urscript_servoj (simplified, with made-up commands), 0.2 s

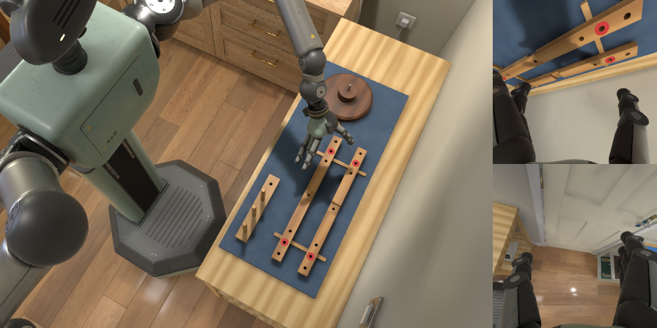R joints 137 1 105 138 77 -16 -159, 445 -490 455, 74 -11 -66, 17 -92 34, 126, tips 0 -75 145, 23 74 147, 0 74 147, -23 74 147. L joints 67 73 -100 107 -26 -15 -10, 550 332 150, 50 -25 -83, 50 86 4, 126, tips 0 75 145, 23 -101 130, 0 -74 146, -23 -101 130. Torso joints 885. Base. Camera 614 -245 1417, -19 30 -93, 86 51 -1
right: servoj([2.3896, 0.0186, 1.8275, 2.4026, 1.3373, -0.2829, -2.7702])
right: rq_move(0)
right: set_thumb([0.000, -0.075, 0.145])
right: set_index([0.023, 0.074, 0.147])
right: set_middle([0.000, 0.074, 0.147])
right: set_ring([-0.023, 0.074, 0.147])
left: servoj([1.1771, 1.2663, -1.7449, 1.8629, -0.4470, -0.2598, -0.1704])
left: rq_move(0)
left: set_thumb([0.000, 0.075, 0.145])
left: set_index([0.023, -0.101, 0.130])
left: set_middle([0.000, -0.074, 0.146])
left: set_ring([-0.023, -0.101, 0.130])
set_torso([0.885])
set_base([0.000, 0.000, 0.0000])

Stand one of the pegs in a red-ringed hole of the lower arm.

right: servoj([2.3893, 0.0184, 1.8278, 2.4021, 1.3370, -0.2830, -2.7693])
left: servoj([1.2205, 1.2548, -1.7501, 1.8229, -0.5713, -0.2163, -0.2841])
left: set_thumb([0.000, 0.076, 0.145])
left: set_index([0.023, -0.102, 0.130])
left: set_middle([0.000, -0.075, 0.146])
left: set_ring([-0.023, -0.102, 0.130])
set_base([0.000, 0.000, -0.0002])
